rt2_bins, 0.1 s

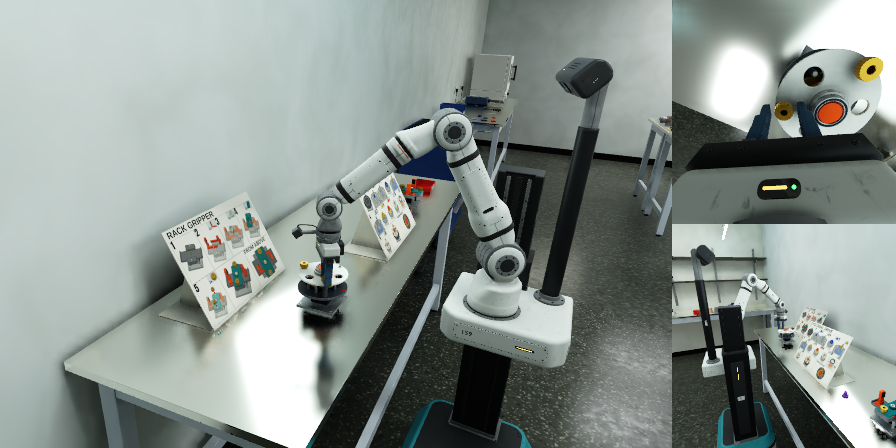R 286 -438 118, 0 -1 -100, -77 -64 0, 38. Base. Camera 1376 111 763, -84 -40 -36, -45 89 4

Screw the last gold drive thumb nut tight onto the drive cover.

0 128 128 131 128 128 128 167 128 128 128
